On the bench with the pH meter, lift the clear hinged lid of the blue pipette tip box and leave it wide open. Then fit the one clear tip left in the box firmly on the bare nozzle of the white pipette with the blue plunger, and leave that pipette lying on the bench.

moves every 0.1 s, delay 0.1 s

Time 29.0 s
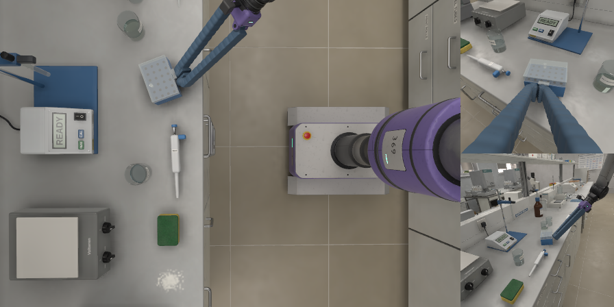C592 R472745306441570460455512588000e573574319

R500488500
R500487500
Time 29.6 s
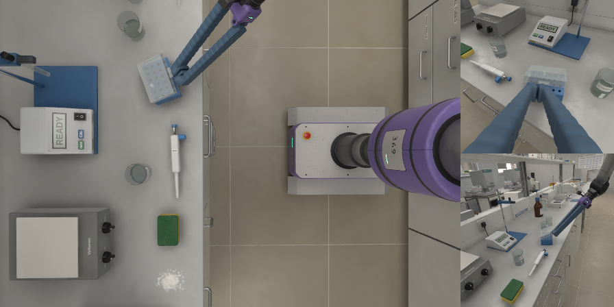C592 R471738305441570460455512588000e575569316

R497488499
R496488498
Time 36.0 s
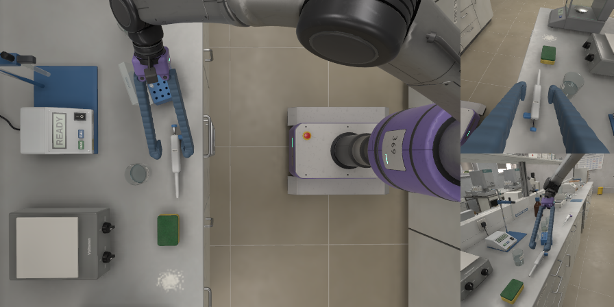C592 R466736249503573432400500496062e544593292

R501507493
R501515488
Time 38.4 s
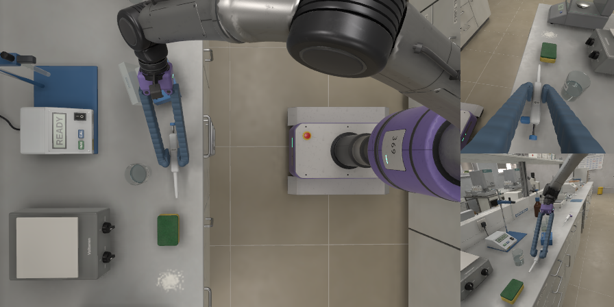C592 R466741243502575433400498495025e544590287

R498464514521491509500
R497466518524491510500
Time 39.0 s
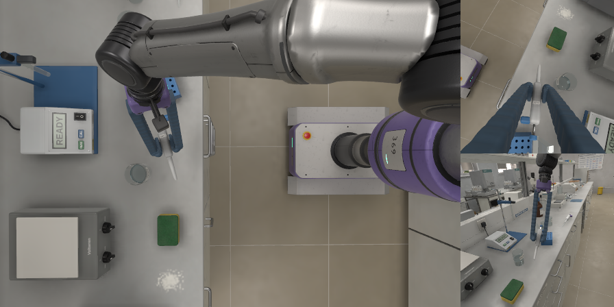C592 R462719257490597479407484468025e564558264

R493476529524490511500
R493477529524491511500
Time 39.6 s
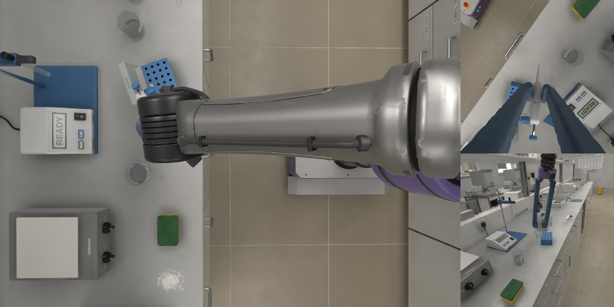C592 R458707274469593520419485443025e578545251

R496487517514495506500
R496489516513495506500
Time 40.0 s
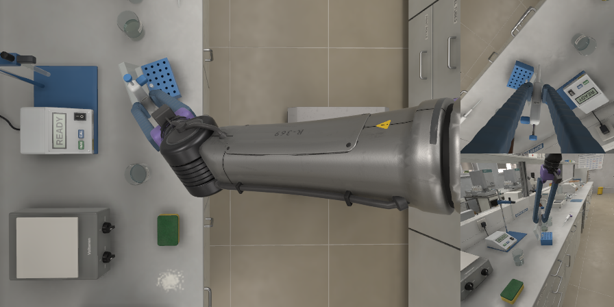C592 R456703280460586533424489436025e582542247

R496496516511496505500
R496498517511496505500
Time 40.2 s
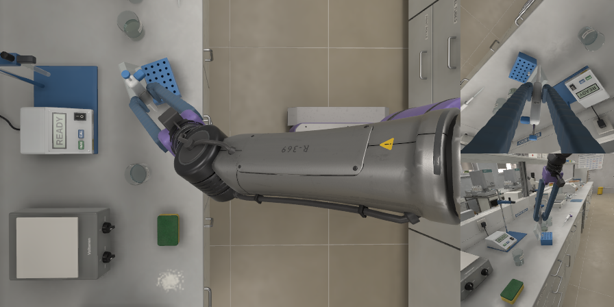C592 R455702284455581538427492432025e581543246

R496498517511496505500
R496502518510496505500
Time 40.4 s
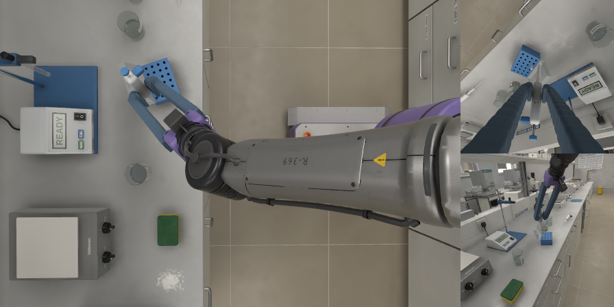C592 R454702287451576543429495429025e580543245

R495509522508497504500
R495511519505498502500
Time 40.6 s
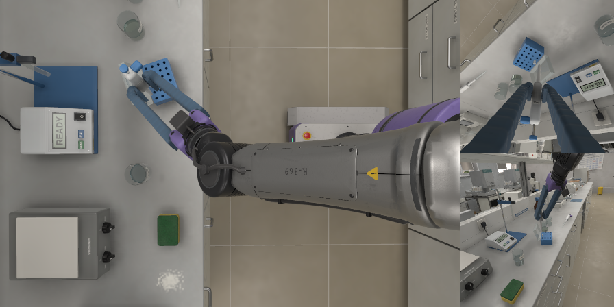C592 R453703291447571547432497427025e577546246

R497508512
R500503505501500501500
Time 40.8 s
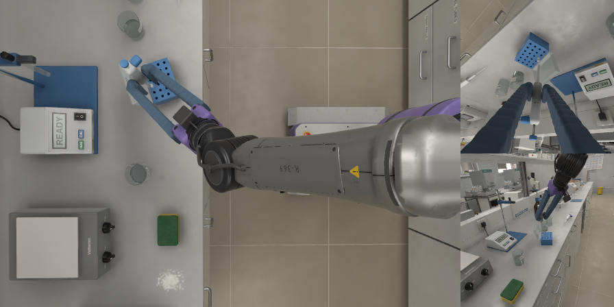C592 R452706295446569548433499426025e575547247

hold
R501498500
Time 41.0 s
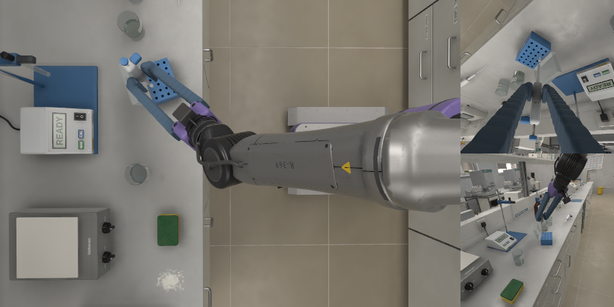C592 R452707296446569548433499426025e574548247

hold
hold
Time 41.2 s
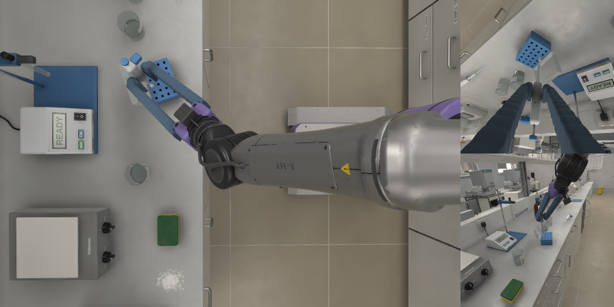C592 R452707296446569548432499426025e574548247

hold
R501501499
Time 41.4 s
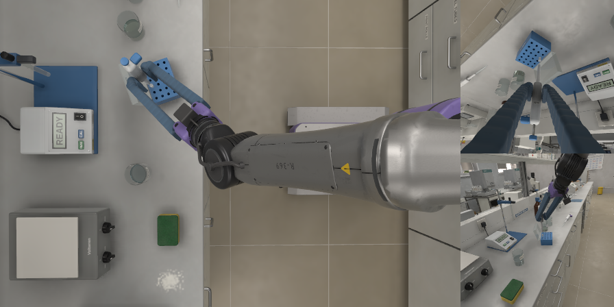C592 R452707296446569548433499426025e574548247

R502504499
R502505499
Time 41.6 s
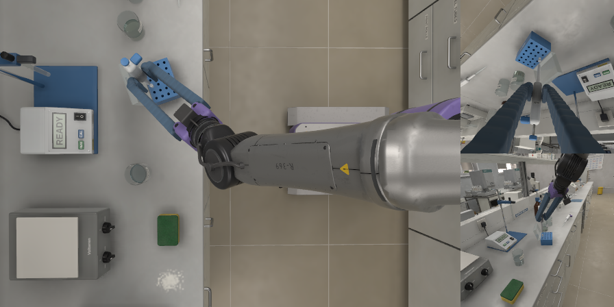C592 R452708296446569548433499426025e573548247

R503505499
R503504499
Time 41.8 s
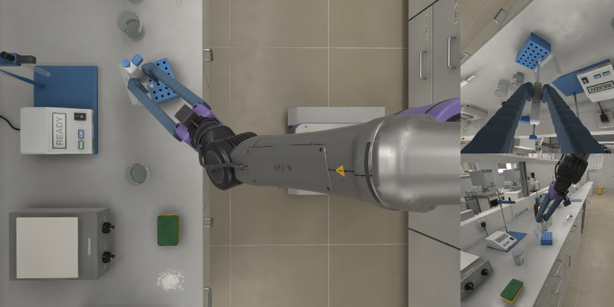C592 R452710296446569548432499426025e573549246

R502503500
R501503500
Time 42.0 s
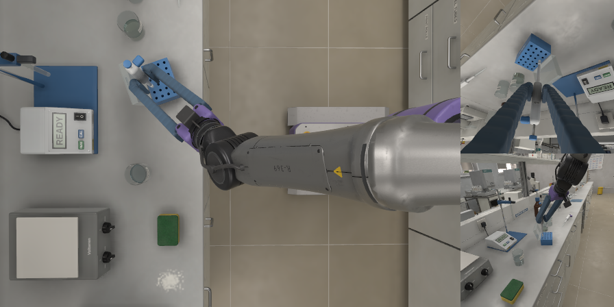C592 R452711296446569548433499426025e572550246

R501503500
R501502500
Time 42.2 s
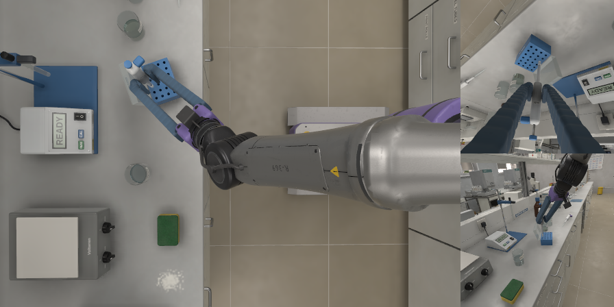C592 R452712296446569548432499426025e571550246

R501502500
R501504500
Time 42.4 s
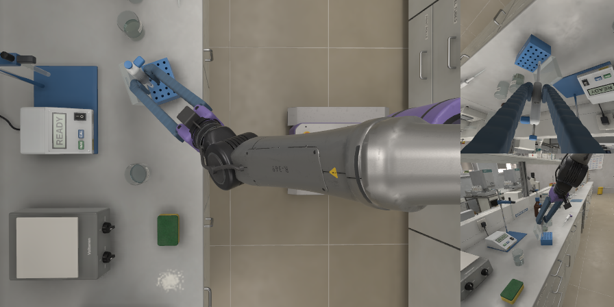C592 R452712296445568549433499426025e571551246

R501506500
hold
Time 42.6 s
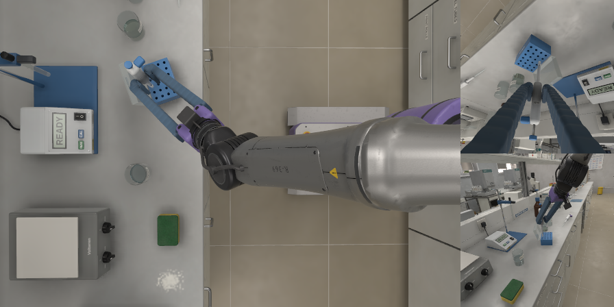C592 R452712296445568549433499426025e571551246

hold
hold
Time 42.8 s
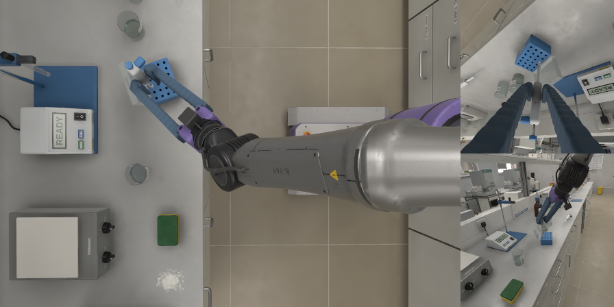C592 R452712296445568549432499426025e571551246

R501501501
R501496501
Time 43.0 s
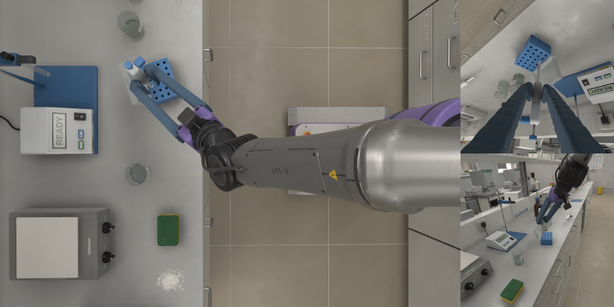C592 R452712296445568549433499426025e571551246

R501486501
R501474500
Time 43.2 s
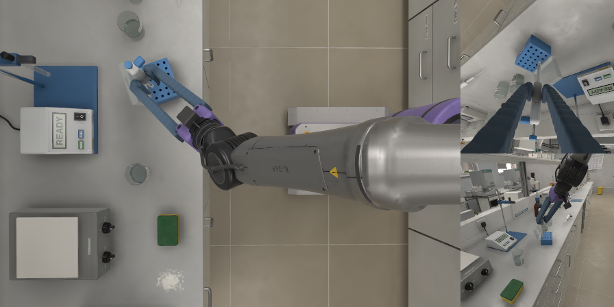C592 R452710296446569548433499426025e573549246

R502468499
R501468500
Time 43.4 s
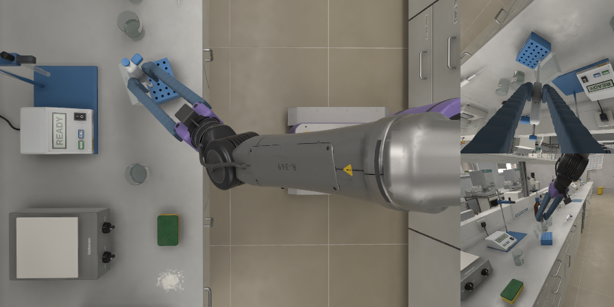C592 R452703296446569548433498426025e577546247

R500476501
R500484500
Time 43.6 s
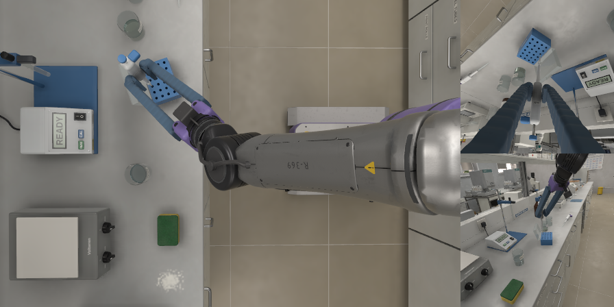C592 R452698296446569548433498426025e580543247

R501492500
hold
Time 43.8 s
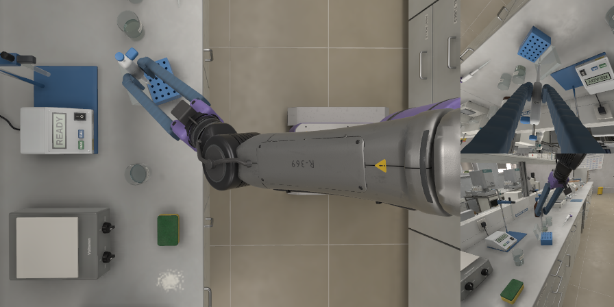C592 R452696296446569548433499426025e581543247

hold
R502494497
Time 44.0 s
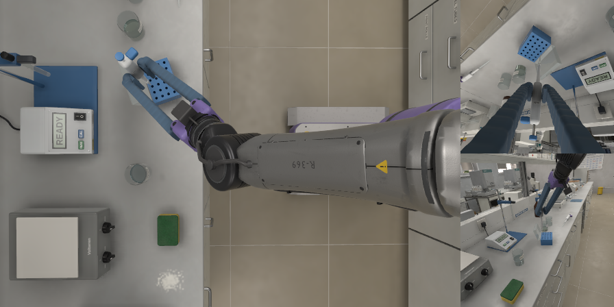C592 R452696296446569548433499426025e581543247

R503490492499501500500
R506487484496502498500
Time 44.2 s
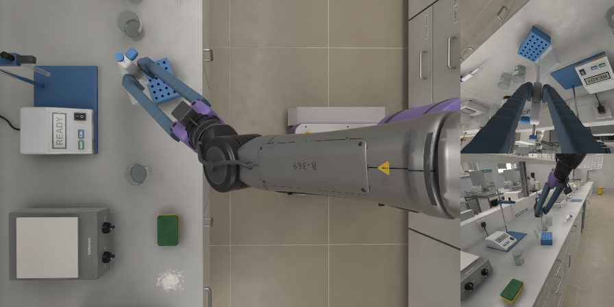C592 R453695294446569548432498427025e582542246

R509488477492504496500
R509496477490505495500
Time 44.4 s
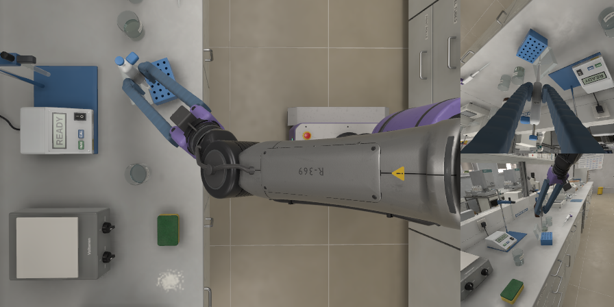C592 R454692289449573546430496429025e585540245

R506504480488504494500
R504508484487504494500
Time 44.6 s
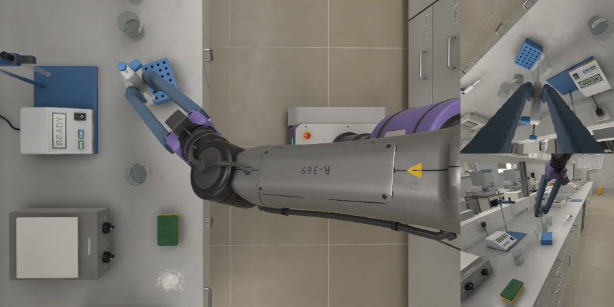C592 R456694285454579542427494432025e586540245

R505508485487505495500
R506509484487505495500
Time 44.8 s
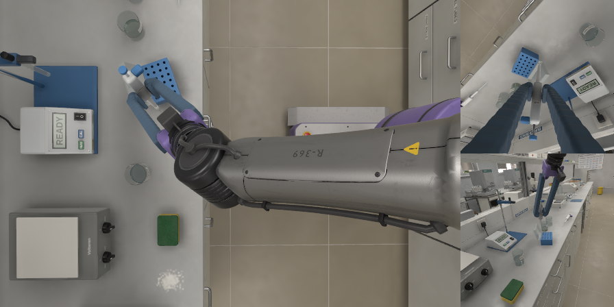C592 R457696282459584535424490435025e585540247

R505511484487505494500
R505512485486505494500
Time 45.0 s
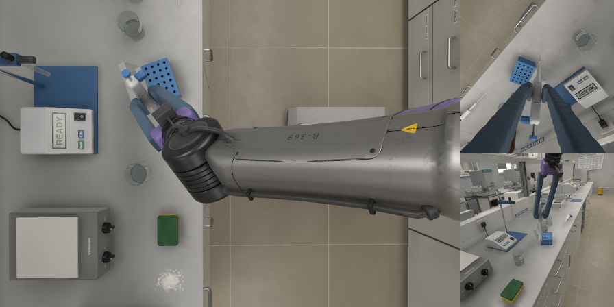C592 R458699277466590527420488441025e583541248

R505514484485506494500
R507515482484507493500
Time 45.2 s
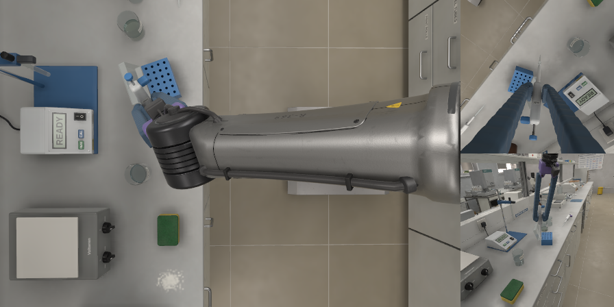C592 R458702274470593520418486445025e580543251

R508517480482507492500
R508520477480508491500
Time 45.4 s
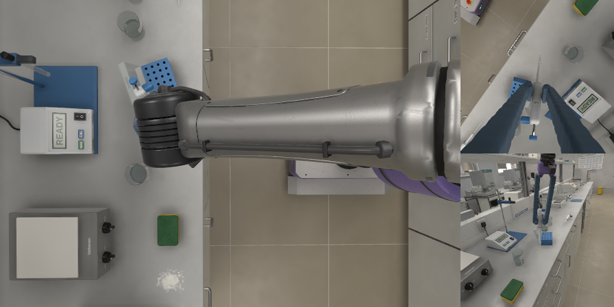C592 R460707269479597506413484453025e576546254

R509523476477509490500
R509527475474510489500
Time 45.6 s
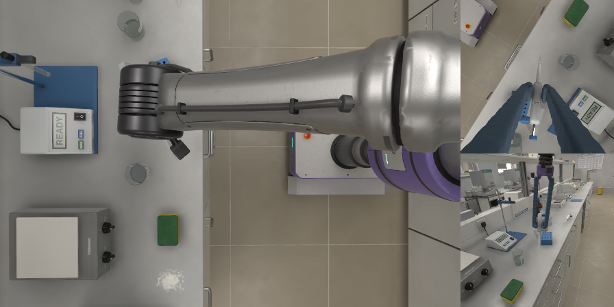C592 R462711264485599495410484460025e570552259

R508530476473511489500
R507531479473511489500
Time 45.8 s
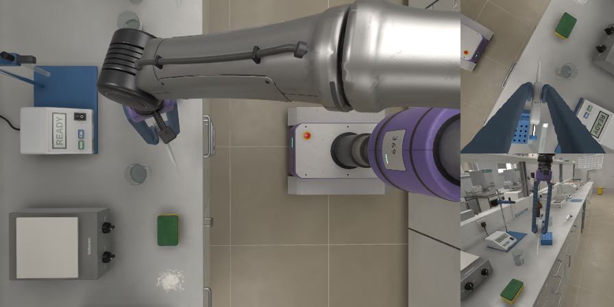C592 R463717259492597477406486470025e563560267

R507532481474511489500
R506533485475511489500
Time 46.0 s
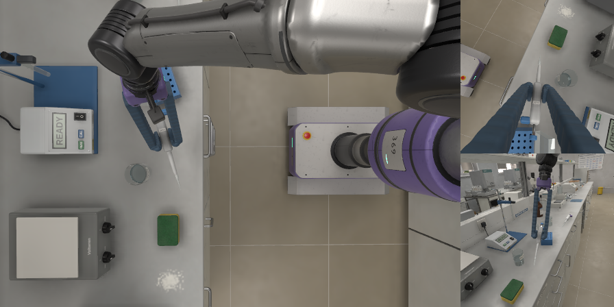C592 R464726253499589455402491483025e555570276

R506532489476510490500
R506531491479509491500
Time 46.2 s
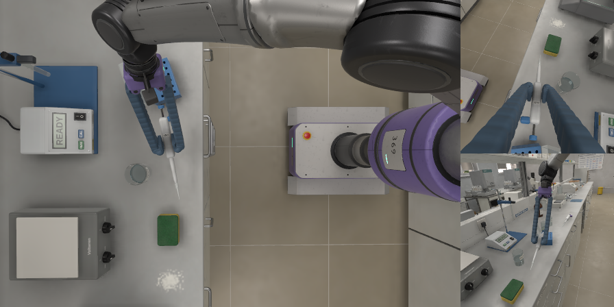C592 R465733251502580441401496490025e548583285

R505533494485507494500
R504535495491505497500
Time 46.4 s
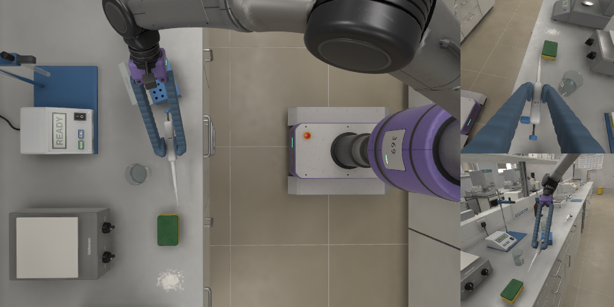C592 R465741250503574433400499495025e544594291

R503529498496503498500
R503520500
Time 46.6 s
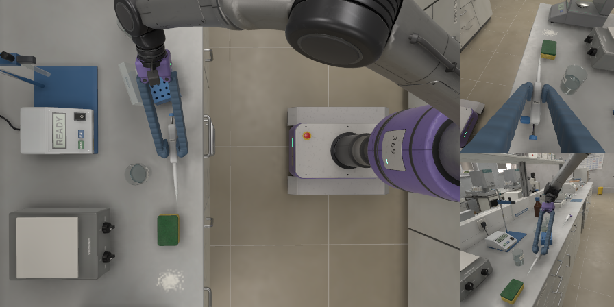C592 R465746250503572431400500497025e541601294

R502511500
R502506499
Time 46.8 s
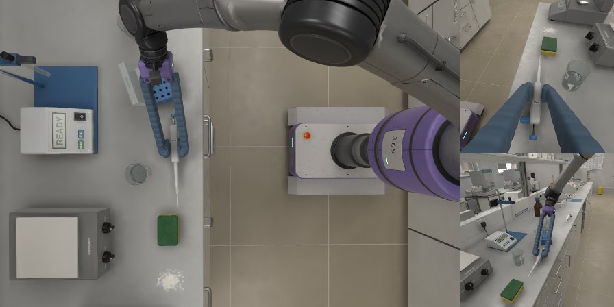C592 R465749250503572431400500497025e540603294

hold
R501499500
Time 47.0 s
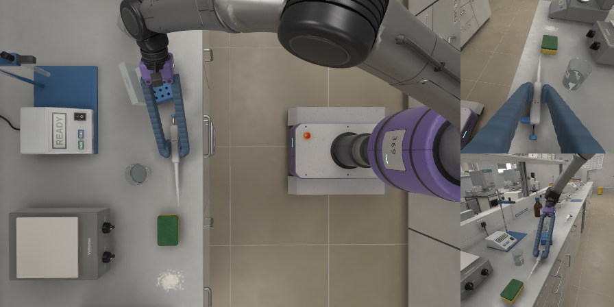C592 R466750250502572431400500497025e540603294

hold
hold
